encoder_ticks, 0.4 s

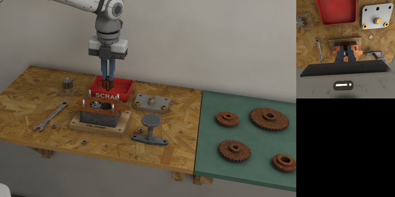R joints 23 21 95 0 65 -32, 545 -203 138, -1 0 -100, 17 -99 0, 11. Torso joints 358. Camera -359 -632 685, 81 26 -53, 34 -94 6
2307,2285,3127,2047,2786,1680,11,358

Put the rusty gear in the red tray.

2238,2409,2961,2050,2825,1748,0,358
